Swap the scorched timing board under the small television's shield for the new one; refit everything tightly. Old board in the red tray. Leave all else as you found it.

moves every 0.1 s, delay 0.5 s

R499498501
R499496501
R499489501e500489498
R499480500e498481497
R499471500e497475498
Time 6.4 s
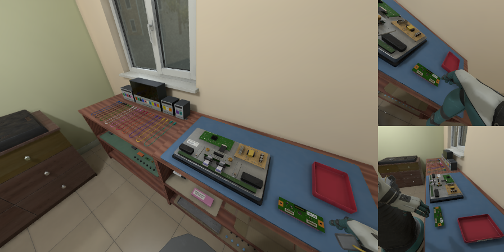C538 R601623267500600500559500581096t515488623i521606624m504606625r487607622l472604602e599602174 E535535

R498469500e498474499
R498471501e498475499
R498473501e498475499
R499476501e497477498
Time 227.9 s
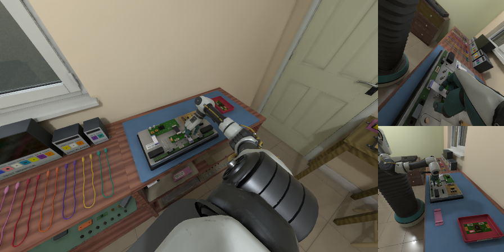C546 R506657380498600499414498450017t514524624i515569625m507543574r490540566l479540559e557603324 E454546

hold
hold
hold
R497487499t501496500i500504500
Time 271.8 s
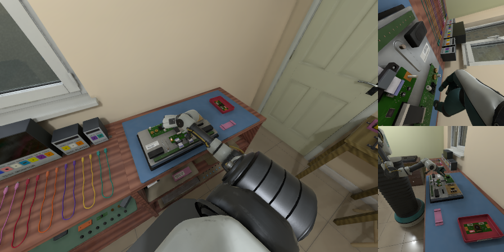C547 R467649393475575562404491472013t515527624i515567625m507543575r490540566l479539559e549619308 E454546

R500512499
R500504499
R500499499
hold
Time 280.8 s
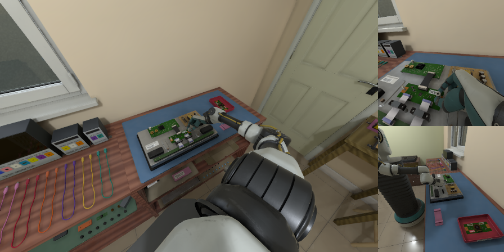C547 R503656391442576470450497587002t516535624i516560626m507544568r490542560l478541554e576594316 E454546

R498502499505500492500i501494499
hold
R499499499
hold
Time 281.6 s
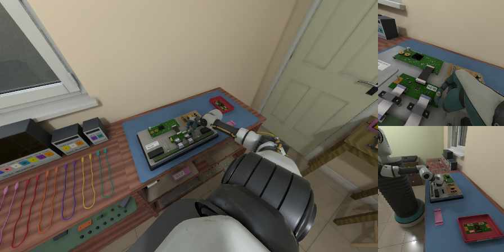C547 R503659391463591482450496587001t515535625i516560626m507544568r490542560l478541554e575599312 E454546

Rt500495500i500504500
Rt500491500i499507500m500500502r500500502l500500501
Rt500491500i500505500m500499503l501499503
Rt500492500m500499504l501498503
Rt499494500i500500499m500499503r500500502l501498503
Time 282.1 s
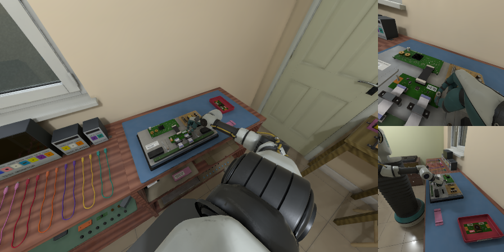C547 R502659391463591482450496586002t515535625i515561626m507544568r490542560l478541554e575599312 E454546

Rr500500502l500500502
Rm499500502l500500502
R499495499501500497500t499499500r500500502
R498488498502500491500m500501502l500500501
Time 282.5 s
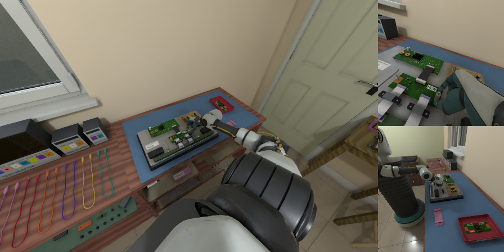C547 R502659391463591482450496586011t516529624i515567626m507544569r490541561l478540555e575599312 E454546

R495483498504500487500t500502500i500499500m500501501
R491482499506500486500t500503500r500499501
R488485499507500486500
R487487499508500485500
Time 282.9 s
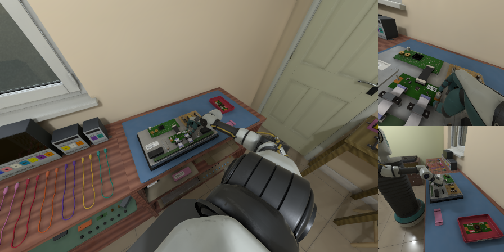C547 R502659391463591482450496586015t515525624i515567625m507543572r490541563l479539558e575599312 E454546

R487488499508500485500r500500501
R487488499509500486500
R489490499507500489500
hold
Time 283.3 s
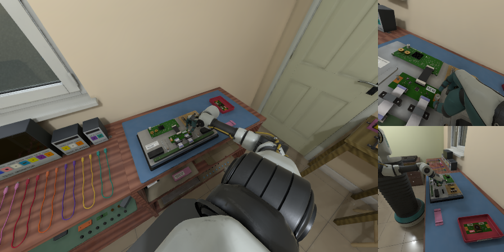C547 R501655391476596487450500586014t515525624i515567625m506543574r490541565l479539559e574601312 E454546

R498497500
hold
hold
hold
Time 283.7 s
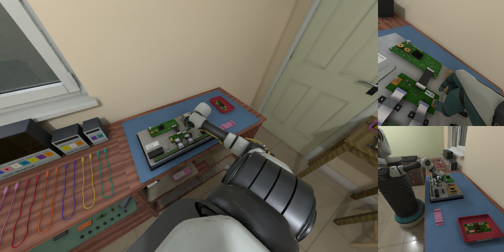C547 R498651392495600497450500587013t515527624i515566625m506543574r490540566l479539559e564610310 E454546

Rt500496501i500506501m500500504
Rt500485502i500518502m499503520
Rt500471501i502530501m498523542
Rt500467498i506532498m499554545
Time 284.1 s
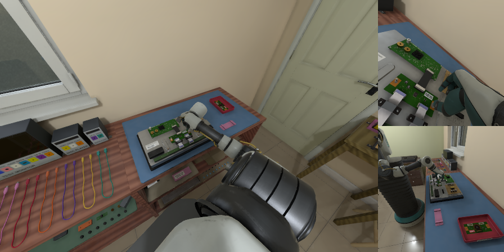C547 R497649392500600500450500587013t515527624i515566625m506543574r490541566l479539559e560613310 E454546

Rt500474497i505521497m499554530
Ri506511497m502541510
Rm502519501
hold
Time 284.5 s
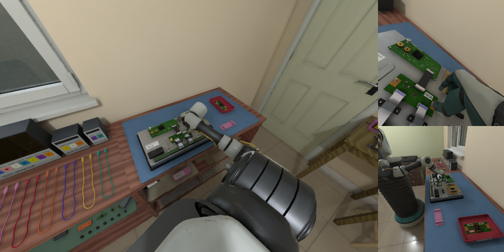C547 R497649392500600500450500587020t515522625i515573627m506543580r490541566l479539559e560613310 E454546

hold
hold
hold
hold
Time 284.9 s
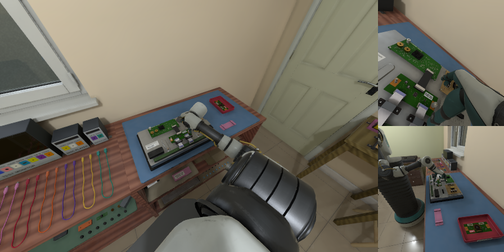C547 R497649392500600500450500587096t515489623i521604625m505598626r490541566l479539559e560613310 E454546

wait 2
R486498500t500512502i500490502m500493500
R472498501t500517502i500483502m500488500
R456498502
R448498503t500511500i500489500m500489500
R442498504t500510499i500491499m500489499
R441497504t500511500i500490500m500489500
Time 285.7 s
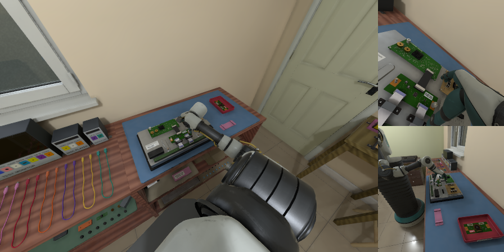C547 R497649392500600500450500587096t515488623i523606624m506606626r490541566l479539559e560613310 E454546

R442497503t500512500i500489500m500488500
R442497503t500511500i500488500m500488500
R443497503t500509500i500489500m500488500
R443497503t500503500i500494500m500494500
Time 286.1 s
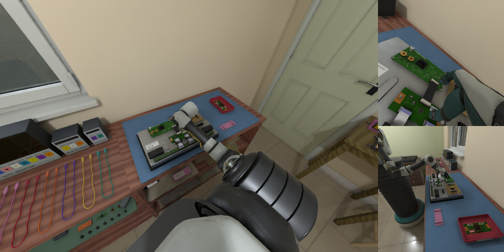C547 R483649393500600500450500587072t515505625i523589626m506594626r490541566l479539559e541620309 E454546

R445499503t500502500i500497500m500495500
R450502503t500502499i500498499m500498499
R466510501t501513497i500493498m500493498r500500498l500500499
R484516499t501505499i500497499m500498499r500500499l501500500
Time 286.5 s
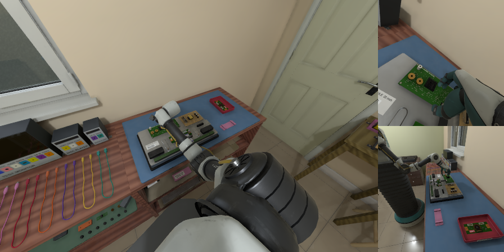C547 R461649395500600499450501587044t515518625i523576626m506579626r490541566l479539559e514620309 E454546

R497514498t501512497i500494499m500494498r500500498l500500498
Rt499495501i500504501m500501501r500500501l500500501
hold
R500498499t499492502
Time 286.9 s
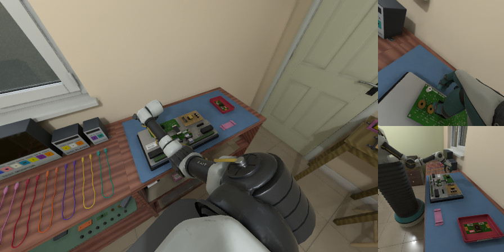C547 R440649397500600499450501586032t515523624i523569625m506571625r490541566l479539559e495612310 E454546

hold
hold
R500502499
R500507499
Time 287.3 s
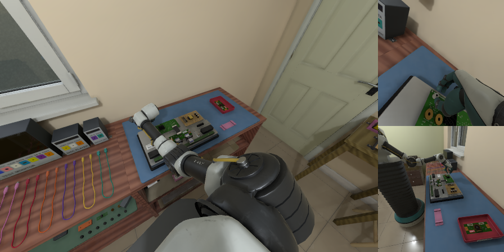C547 R435654397500600500450500586017t516533622i523564624m506566624r490541565l479539558e491611310 E454546

R500509499
R500507499
R500503499
hold
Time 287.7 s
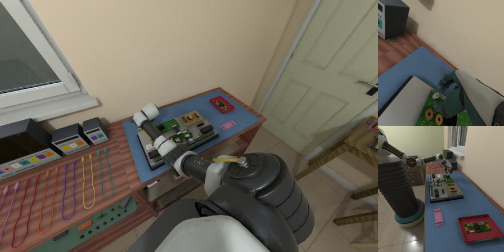C547 R435655397500600500450500586029t515525624i523569625m506568625r490541566l478539560e491611310 E454546

hold
hold
R500498499
Rt500505500i500496500m500496500
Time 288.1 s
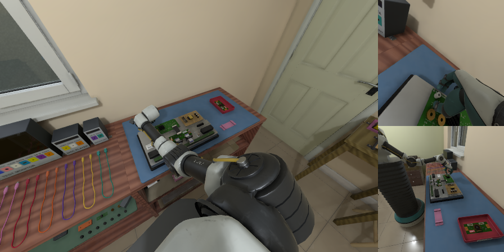C547 R435658398500600500450500586029t515525624i523569625m506568625r490541566l478539560e491611310 E454546

hold
Rt500505500i500496500m500495500
Rt500504500i500496500m500495500
Rt500503500i500496500m500495500
Rt500503500i500496500m500495500
Rt500504500i500496500m500495500
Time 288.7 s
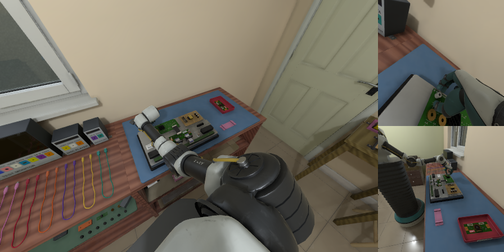C547 R435658398500600500450500586025t515527624i523567625m506567625r490541566l478539560e491610310 E454546

Rt500504500i500496500m500495500
Rt500504500i500496500m500495500
Rt500499500i500495500m500500499
Rt500502500i500499500m500499500
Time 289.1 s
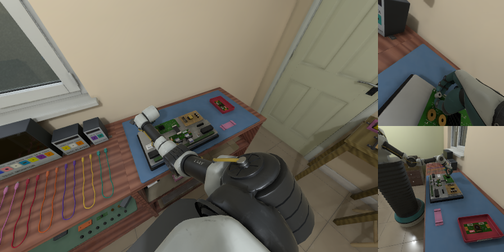C547 R435658398500600500450500586015t515532624i523562625m506560625r490541566l478539560e491610310 E454546

Rt501507498i500499499m500498499r500500499l500500499
Rt501512496i499498498m500495498r500500497l501500497
Rt501509497
Ri499495499r500500497
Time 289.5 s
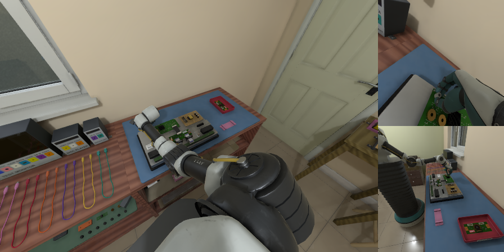C547 R435658398500600500450500586008t515534625i524558626m506556626r490541566l478539560e491610310 E454546

Rr500500497l501501497
R500491498
R500478498i499495498r500500497
R508471494r499500497l500500498
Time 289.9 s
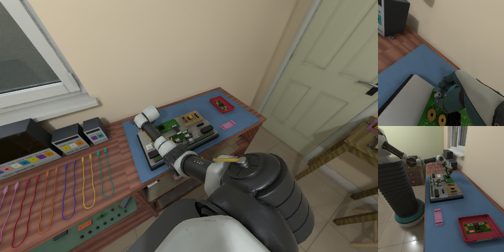C547 R435658398500600500450500586006t515536624i524558625m507556625r490541564l479539558e491610310 E454546

R522473486
R537483477t500508498r500501497l500500498
R546490471t500510497m499495498r500501498l500501498
R551496469t500511497i499494498
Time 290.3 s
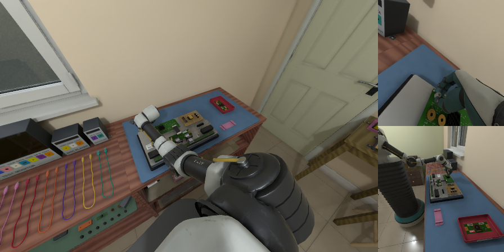C547 R435657398500600500450500586006t516536624i524558626m507555625r491541561l479540555e491610310 E454546

R551499467r500501499
R551499468l500501499
R549499469m500495498r500501499
R542502474
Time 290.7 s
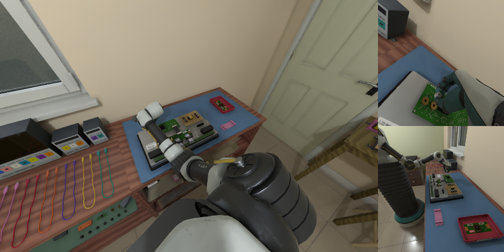C547 R445648392500600500450500587006t515535624i524558625m507555625r490541558l479540553e498616307 E454546

R528508482
R514510490
hold
hold
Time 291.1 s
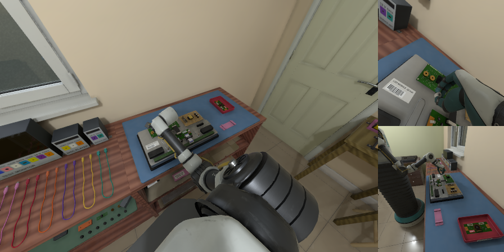C546 R464648380500600501450499587005t515536624i524557625m506555625r490542557l478541551e517627299 E454546

hold
hold
R500500501
R501502501
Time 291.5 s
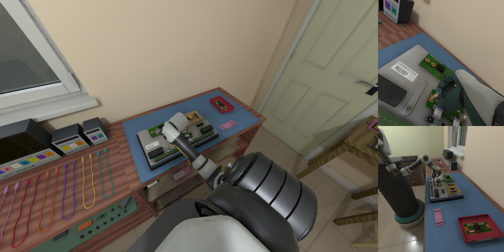C546 R473651374500600500450500587005t515536624i524557625m506555625r490542556l478542551e533629295 E454546

R500506501
R500508500
R499510499
R500510499
R500510498
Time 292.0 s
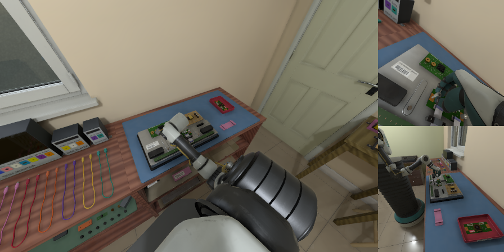C546 R474651374500600500450500587005t515536624i524557625m506555625r490542556l478542551e533629295 E454546

R500509499
hold
hold
hold
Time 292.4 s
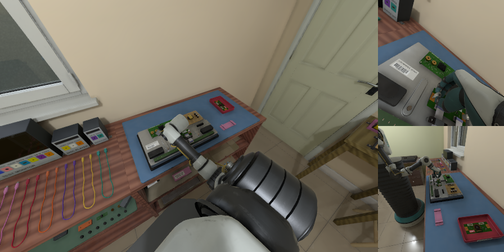C546 R474655375500600500450500587005t515536624i524557625m506555625r490542556l478542551e534630294 E454546

hold
Rt500508498i499495499m500496499
Rt500503499i500498499m500499499
Rt500499500i500501500m500501500
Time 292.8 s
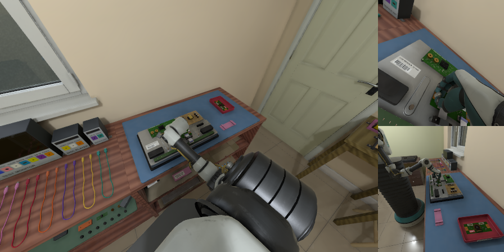C546 R474659375500600500450500587005t515536624i524557625m506555625r490542556l478542551e534630293 E454546

Rt500497500i500504500m500503500
Rt500495500i500506500m500505500
Rt500489500i500512500m500514500r500500503l500499504
Rt500492500i500508500m500512500r500499504l500499503
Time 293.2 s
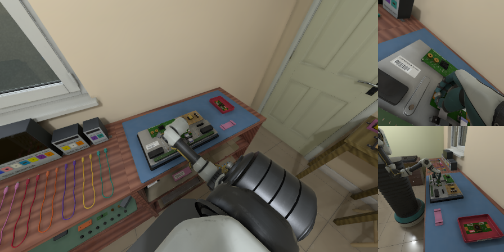C546 R474659375500600500450500587005t515536624i524557625m506555625r490542556l478542551e534630293 E454546

Rm500508500r500498507l501498506
Rl500500503
Rr500499504l500500503
R499497499l500500502
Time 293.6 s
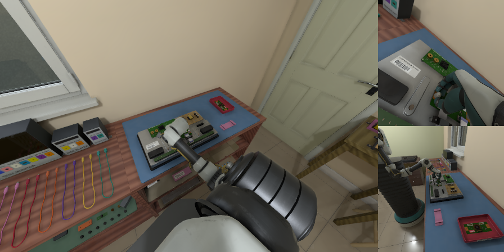C546 R474659375500600500450500587014t515532624i524562625m506559625r490542556l478542551e534630293 E454546

R499486499r500500502
R501474500
R512470508r500500502l500500501
R525476517
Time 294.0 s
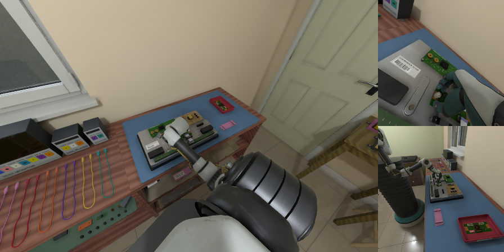C546 R474659375500600500450500587029t515525624i524569625m506569625r490540563l478540556e534630293 E454546

R539486527
R545493531l501499501
R547498532
R546498532
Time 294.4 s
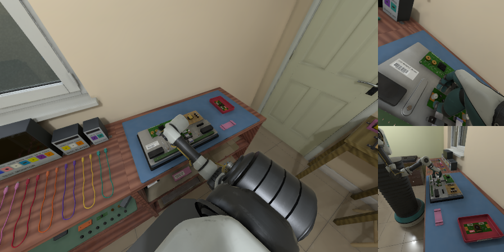C546 R474653375500600500450500587029t515525624i524569625m506569625r490540565l478540558e534630294 E454546

R546498532
R546497533
R546497533
R545499532
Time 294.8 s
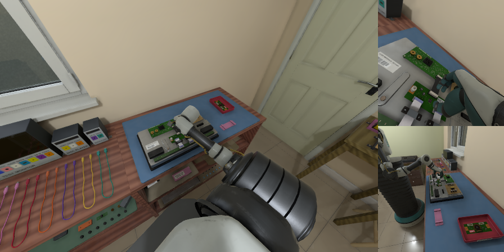C547 R489648385500600500450500586029t515525624i524569625m506569625r490540566l479539559e550621305 E454546

R540505528
R532512521
R518519512
R506521504
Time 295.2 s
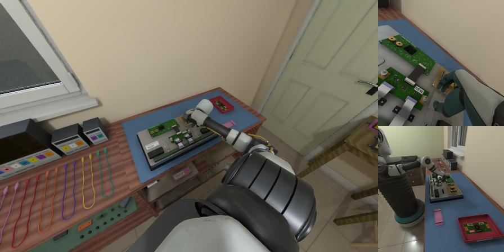C547 R507648398500600500450500586029t515525624i524569625m506569625r490540566l479539560e568605313 E454546

R499516499
hold
hold
hold
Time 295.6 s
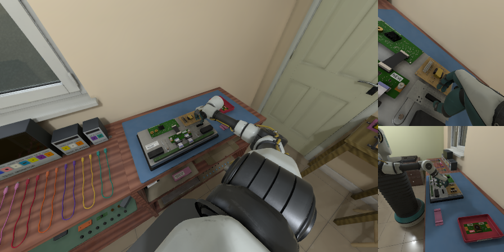C547 R521651408500600500450500586029t515525624i524569625m506569625r490540566l479539560e573596317 E454546

R499503499
R499507499
R499509499
R499507499
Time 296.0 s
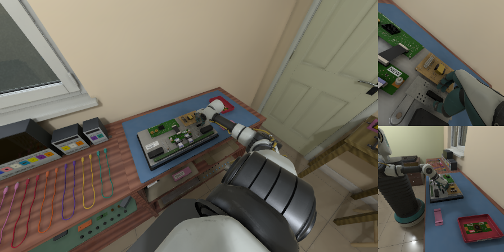C547 R522657408500600500450500586029t515525624i524569625m506569625r490540566l479539560e571600316 E454546

hold
hold
R500498499
hold
hold
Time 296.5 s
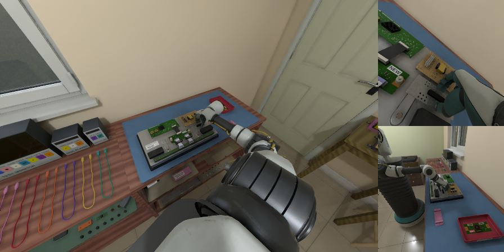C547 R522659409500600500450500586029t515525624i524569625m506569625r490540566l479539560e569602315 E454546

Rt500505500i500495500m500495500
hold
Rt500505500i500495500m500495500
Rt500504500i500495500m500495500
Rt500504500i500495500m500495500
Rt500504500i500495500m500495500
